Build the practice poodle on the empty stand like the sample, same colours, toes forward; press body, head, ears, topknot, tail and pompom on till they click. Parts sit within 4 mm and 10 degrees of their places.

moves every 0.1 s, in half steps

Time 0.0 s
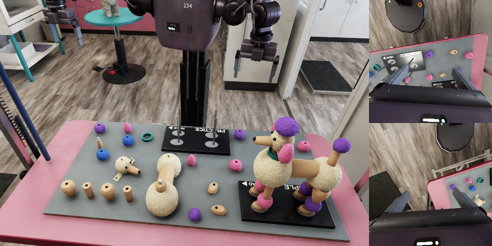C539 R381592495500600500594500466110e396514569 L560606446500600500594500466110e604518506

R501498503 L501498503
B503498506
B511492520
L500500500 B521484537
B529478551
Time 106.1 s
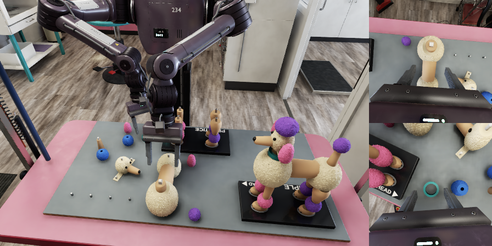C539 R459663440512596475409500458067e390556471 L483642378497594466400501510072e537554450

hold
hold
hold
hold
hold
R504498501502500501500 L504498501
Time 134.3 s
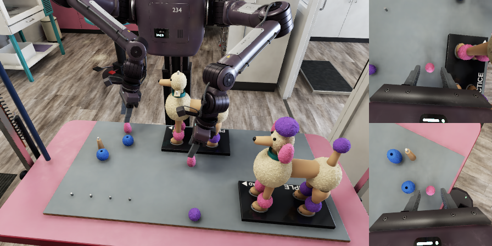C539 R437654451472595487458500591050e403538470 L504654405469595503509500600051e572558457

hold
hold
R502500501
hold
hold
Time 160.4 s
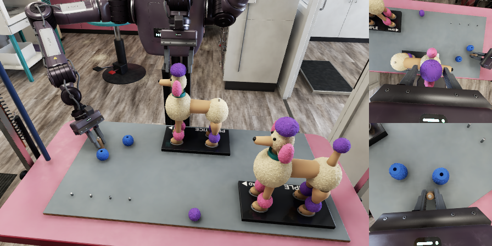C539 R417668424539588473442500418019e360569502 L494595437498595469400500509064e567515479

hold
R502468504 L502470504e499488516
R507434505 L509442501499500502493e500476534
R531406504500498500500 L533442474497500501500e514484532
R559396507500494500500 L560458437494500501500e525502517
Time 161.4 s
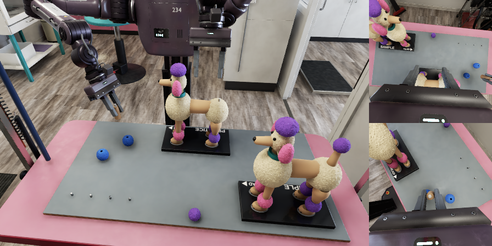C539 R442627426540588476449499414019e364554498 L518585408496592461400500509057e578518484

R586400513500492500500 L575512409490500500500
R585400510500492500500 L575512409490500500500e514536473
R586400509501492498500 L570512413490500500500e513542467
R586400509501492498500 L556512429493498500500e508538471
R585400510500492500500 L540506452493498500500
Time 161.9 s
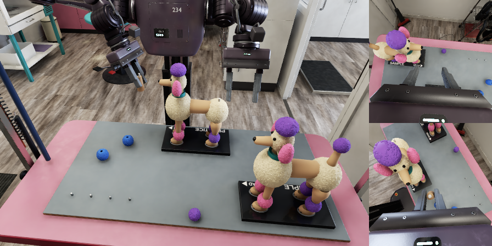C539 R466599429542588479456500410019e376540488 L537589384496589455400500508057e582527478

R586400513498492499500e567442473 L518500478
R590404514498492499500e574442478
R597416514498490499500e583450475 L497496505
R606436512500490500500e590460472
R611482511501490498500e590480465
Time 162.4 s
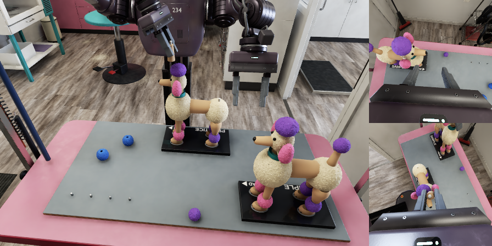C539 R493575432543589483463500407019e398525481 L540589381496588453400500508057e582528477

R613530513499490497500
R598570510498490499500
R579596509498492499500
R564608510499494497500
R554608510499494497500
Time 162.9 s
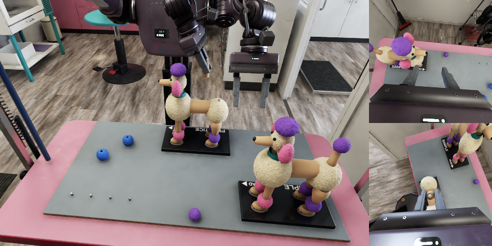C539 R520595434545588487471500404019e418531470 L540590380496588453400500508057e582528477

R541590507
R530566506498498499500
R514534505
R501510503 L498498503
hold
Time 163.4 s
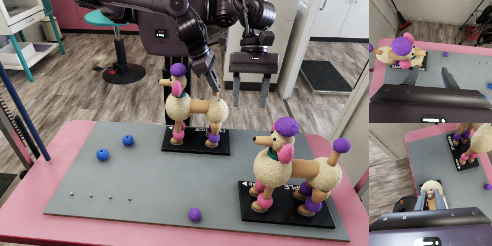C539 R528610435546588487474500404019e424539465 L540589381496588453400500508057e582528477

hold
hold
hold
R496498502 L498498503
L495498504
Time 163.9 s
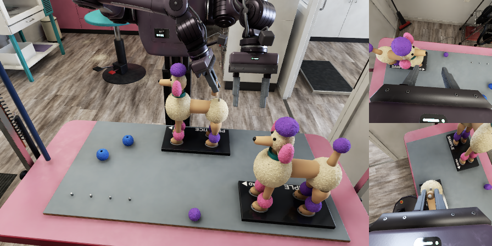C539 R527610435546588487473500404019e424539465 L540590381496588453400500508057e582528477

hold
R496498502
hold
hold
R509502501
R518504498
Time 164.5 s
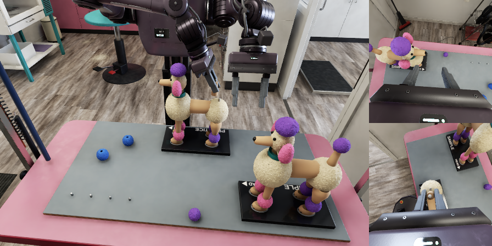C539 R528610434546588487474500404019e424539465 L539589381496588453400500508057e582528477

R518506498
R514506497
R507506500
R503508502
R499512502
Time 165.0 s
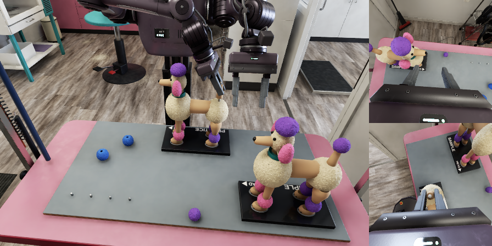C539 R532612433546588487474500404019e428540465 L540590381496588453400500508057e582528477

R498514503
R498516503
R496516502
R496514502
R495516504
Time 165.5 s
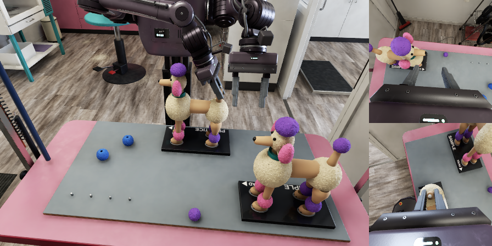C539 R532616433546588487474500404019e428542464 L539589381496588453400500508057e582528477

R492522504
R492528504
hold
hold
hold
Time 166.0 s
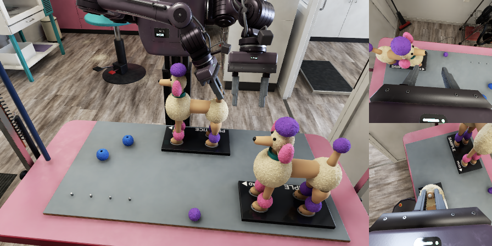C539 R532616433548587486473500404018e427543463 L539589381496588453400500508057e582528477

R495514504
R498502503501500506513 L497498501
R498500503
hold
hold
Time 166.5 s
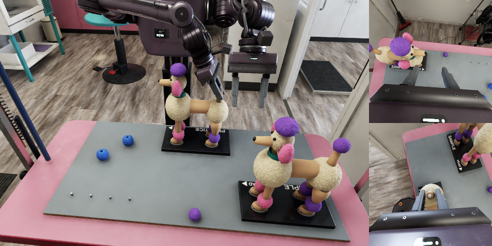C539 R532616433546588487473500404031e428542464 L539589380496588453400500508057e582528477

R498498503
hold
hold
hold
R491466506
R479434505 L496502499
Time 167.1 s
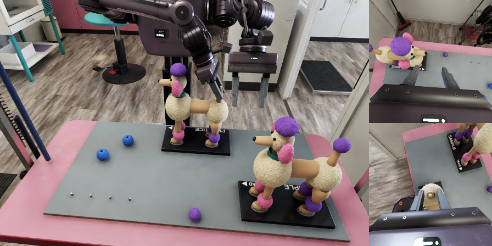C539 R531613433546588487473500404031e428541464 L539589380496588453400500508057e582528477

R452414503e458456522 L482520490
R426408502e439454528 L467542477
R410406496 L452566464
R406410496502498501500 L441582452
R401418495 L439590448500502500500
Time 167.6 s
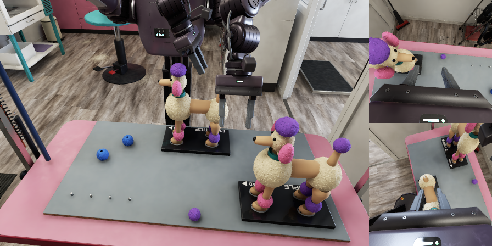C539 R512589433545588487474499404031e410529473 L530604372496588453400500508057e573533467

R396430496 L442592450
R387470497 L449596457
R379512496 L455602464
R375534494 L458606466
R382538494e425528541 L458606466
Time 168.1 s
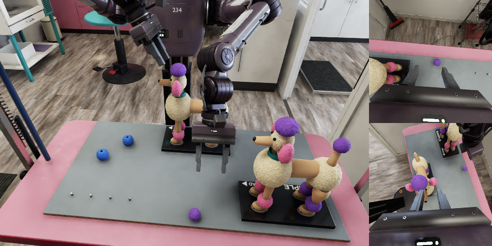C539 R480584431545588487474499403031e387532484 L516632360496589454400500509057e557549454

R407534497 L461604465
R437522500 L464600471
R467510502 L474580477
L483556483
L493526493
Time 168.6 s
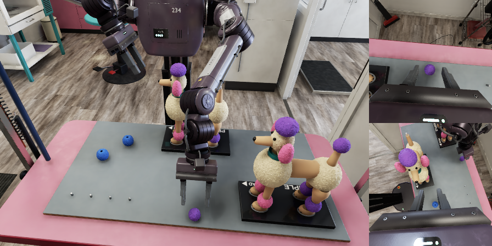C539 R464589430546588488474500403031e377536491 L506656351496588453400500509057e539568449

R505500503
hold
L502498504
hold
hold
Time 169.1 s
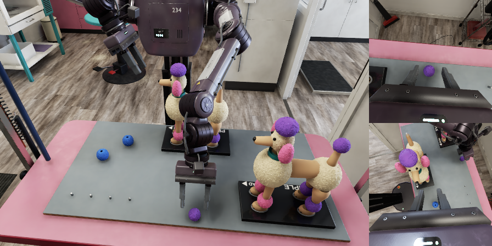C539 R464589430545588488474500403031e377535490 L506657351496588453400500509057e538569449

hold
hold
R502498504 L504498505
R504498505 L505498506
hold
hold
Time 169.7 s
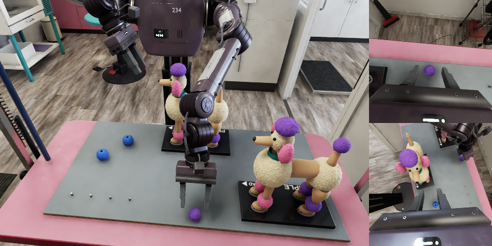C539 R465589430545588488474500403031e377535490 L506657351496588453400500509057e539569449

hold
L505518503
L505540503
L502550504e475558507
L502546504
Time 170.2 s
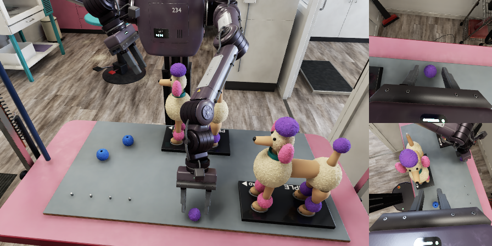C539 R465589430545588488474500403031e377535490 L506665351496588453400500509057e537576449

L504536505
L501518506
L500506507
L503500507
hold
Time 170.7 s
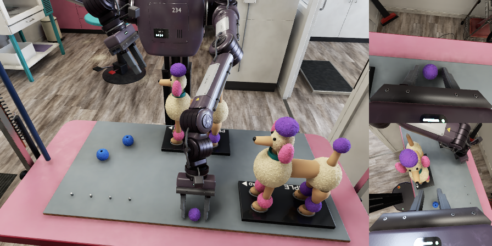C539 R465589430545588488474500403031e377535490 L506671351496588453400500509057e534581450

L504498505500500500464
hold
hold
hold
hold
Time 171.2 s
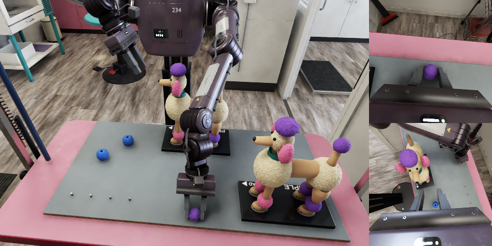C539 R465589430545588488474500403031e377535490 L507671351496588453400500509035e534581450

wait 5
L503496507
hold
hold
hold
L502470508
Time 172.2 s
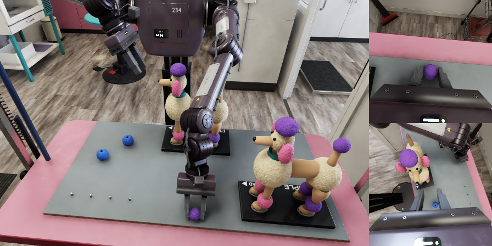C539 R465589430545588488474500403031e377535490 L507670351496588453400501509035e534581450

L504442512500498500500
L510422534500486500500
L515414559502476501500e572442501
L517412577502466501500e566448507
L521420590500460500500e551448511
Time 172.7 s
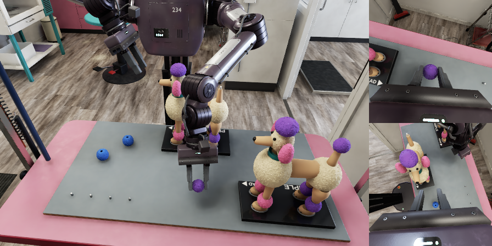C539 R465589430545588488474500403031e377535490 L510648364505588453401500488035e552565450

L520424594500456500500e534450511
L520426597503456499500e521454512
L519424596503456499500e505442513
L520424597501456498500e489418519
L522424598501454498500e479406527
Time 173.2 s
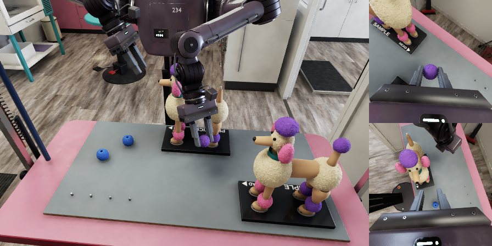C539 R465589430545588488474500403031e377535490 L515627390524588458414499450035e559547455

R501498503 L521424600503454499500e473404535
L519424599503456499500e469402544
L522426598503454499500e467404555
L521428600503454499500e466408564
L519430596501456498500e465416571
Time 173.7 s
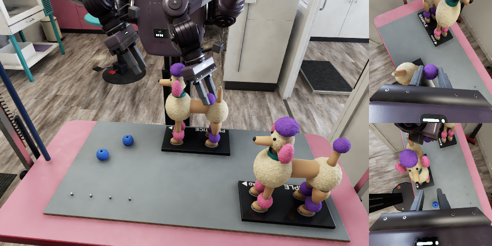C539 R465589430545588488474500403031e378535490 L521606417538588472442499419035e553519469

L516446582501462498500e470434564
L513466565503470499500e476456549
L507482536502482501500e485476526
L502494511
hold
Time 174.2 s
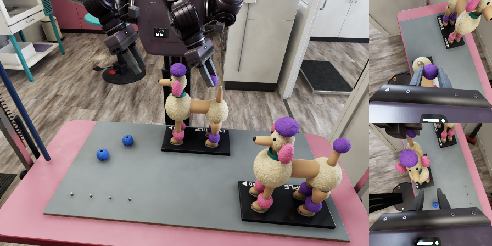C539 R465589430545588488474500403031e378535490 L523600428543588480457500410035e549508481

hold
hold
hold
hold
L499500502
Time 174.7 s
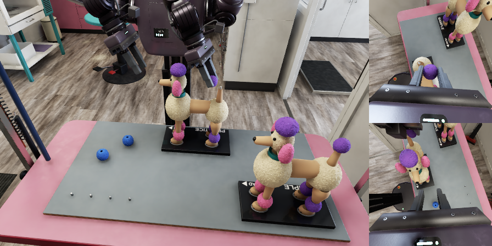C539 R465589430545588488474500403031e378535490 L523600428543588480457500410035e549508481

hold
hold
hold
hold
L513500509e499494509
L523502516e502488521
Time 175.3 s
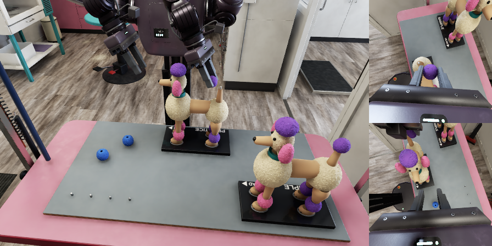C539 R465589430545588488474500403031e378535490 L523600428543588480457500410035e549508482

L528502519500500500500e512490518
L531504522
L528506519
L523506516
L515506510
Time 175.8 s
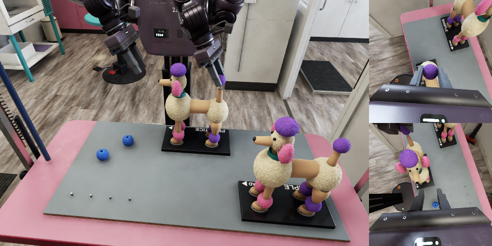C539 R465589430545588488474500403031e378535490 L530602433543588480457500410035e555506486

L508506506
L502510504
L501514503
L501516503
L502514504
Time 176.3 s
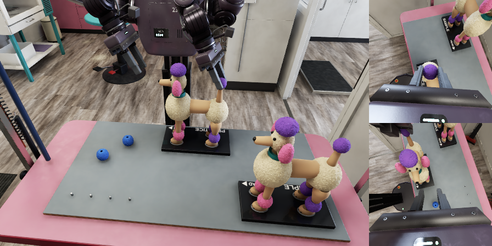C539 R465589430545588488474500403031e378535490 L531605433543588480457500410035e555507484

L502512504
L501510503
L501510503
L502514504
hold
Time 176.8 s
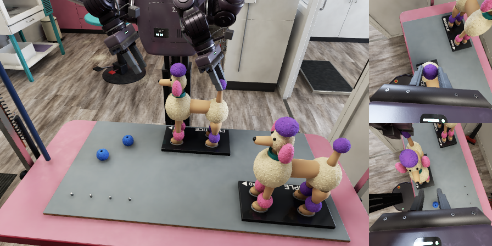C539 R465589430545588488474500403031e378535490 L531607433543588479457500410035e555508483

hold
L501506503
L502500501502500501512
L503498502
hold
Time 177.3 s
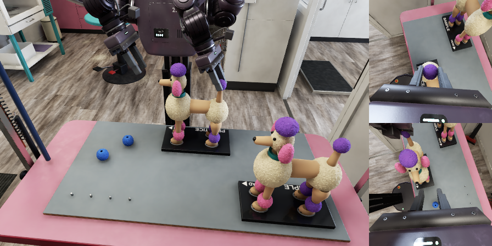C539 R465589430545588488474500403031e378535490 L531607433543588480457500410035e555508483

hold
L501498503
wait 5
L502500501
hold
L502498501
hold
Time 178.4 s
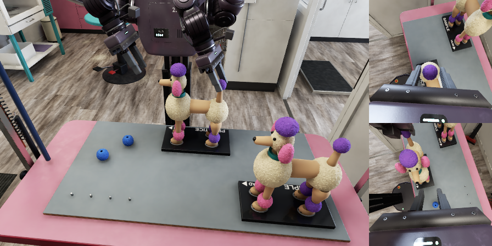C539 R465589430545588488474500403031e378535490 L531606433543588480457500410047e555508483

hold
L497478505
L497456505500500500520e496484524
L515444493e504484529
L535442478e513490526
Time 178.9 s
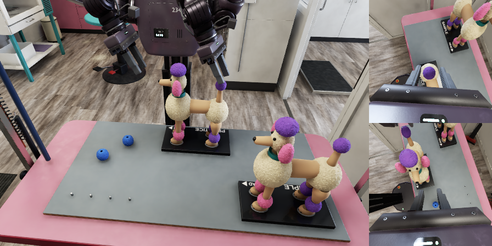C539 R465589430545588488474500403031e378535490 L533597431543588480457500410047e556505488

L554452464e519496518
L566466458e520500509
L557478464500498500500e515502503
L538484477
L518490491
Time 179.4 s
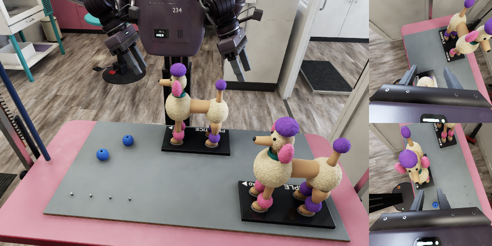C539 R465589430545588488474500403031e378535490 L546589422543588481458501409067e561505492

hold
hold
hold
hold
hold
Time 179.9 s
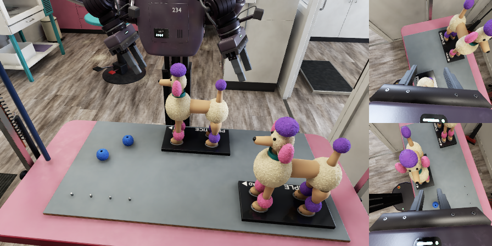C539 R465589430545588488474500403031e378535490 L547589422543588481458500409067e561505492

hold
hold
hold
hold
hold
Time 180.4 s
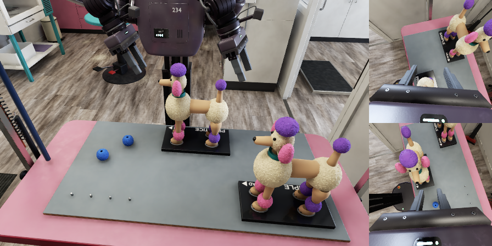C539 R465589430545588488474500403031e378535490 L547589422543588481458500409067e561505492

hold
hold
hold
hold
hold
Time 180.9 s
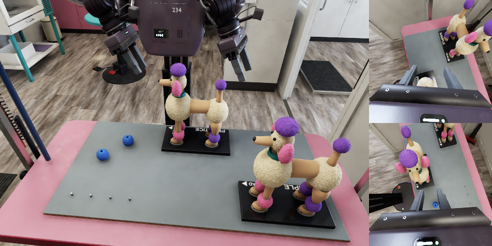C539 R465589430545588488474500403031e378535490 L547589422543588481458500409067e561505492

done
